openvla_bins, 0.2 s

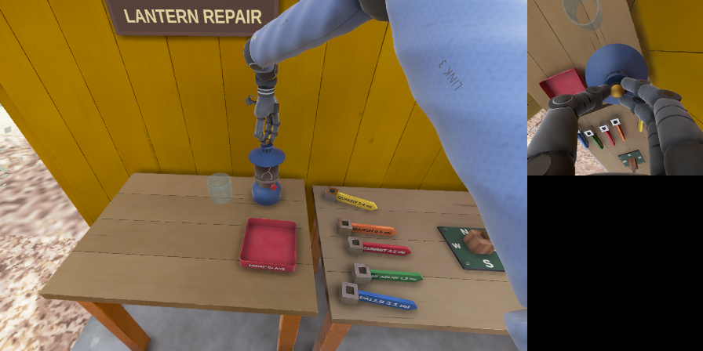R 11 -147 946, 1 77 64, 52 -55 66, 14, tips 0 -18 175, 15 19 178, -15 18 177. Camera 802, 0 -78 -63

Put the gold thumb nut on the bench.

128 127 127 126 126 128 0 128 127 128 128 128 128 128 129 128
